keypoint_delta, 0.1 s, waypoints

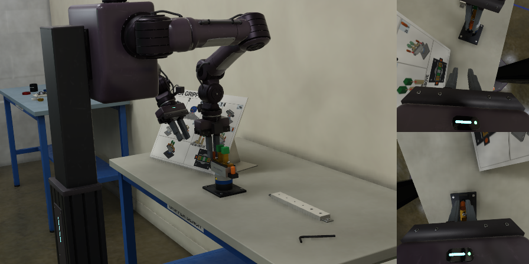R 25 509 1916, -1 100 0, 88 1 47, 13. L -77 476 2051, 39 82 -42, -73 -1 -68, 24. Base. Camera 621, -1 22 98, 100 5 0

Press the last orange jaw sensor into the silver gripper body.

R499502501512501506490500494 L500500500 B500500500
